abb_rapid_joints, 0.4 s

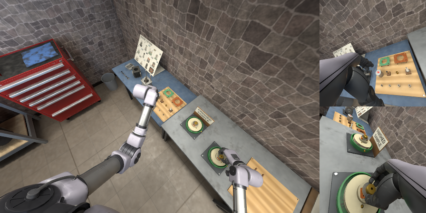R joints -9 23 101 34 -56 -20, 423 -363 76, -1 -2 -100, 94 35 -2, 29, tips 15 25 124, 22 69 126, 5 69 125, -11 40 65, -27 38 59. L joints 25 -7 92 -7 -79 0, 605 223 242, 0 0 -100, -100 0 0, 96, tips 15 12 123, 26 -105 124, 5 -106 125, -16 -106 122, -40 -102 103. Torso joints 790. Base. Camera 221 23 897, 45 17 -88, 36 -93 0
T_ROB_R: MoveAbsJ [-9.3,23.5,101.1,33.8,-56.2,-19.8], vmax, fine, tool0;
T_ROB_R: g_MoveTo 28.8;
T_ROB_R: Set_thumb [14.6,25.2,123.9];
T_ROB_R: Set_index [22.4,69.1,125.6];
T_ROB_R: Set_middle [5.0,68.8,124.8];
T_ROB_R: Set_ring [-11.3,40.0,65.3];
T_ROB_R: Set_little [-27.1,37.9,58.9];
T_ROB_L: MoveAbsJ [24.9,-7.5,91.5,-7.4,-79.4,-0.2], vmax, fine, tool0;
T_ROB_L: g_MoveTo 96.0;
T_ROB_L: Set_thumb [15.0,12.0,123.1];
T_ROB_L: Set_index [25.9,-105.4,124.4];
T_ROB_L: Set_middle [5.0,-106.2,125.3];
T_ROB_L: Set_ring [-16.1,-106.3,121.7];
T_ROB_L: Set_little [-39.7,-102.0,103.2];
Set_torso [789.7];
Set_base [0.0,0.0,0.0];

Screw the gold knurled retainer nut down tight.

T_ROB_R: MoveAbsJ [7.5,28.3,83.3,64.2,-85.6,-80.5], vmax, fine, tool0;
T_ROB_R: g_MoveTo 28.6;
T_ROB_R: Set_thumb [13.9,25.0,123.5];
T_ROB_R: Set_index [22.3,69.0,125.6];
T_ROB_R: Set_middle [5.0,69.2,124.8];
T_ROB_R: Set_ring [-11.5,40.1,65.4];
T_ROB_R: Set_little [-27.4,37.8,59.3];
Set_base [-0.1,-0.1,0.0];
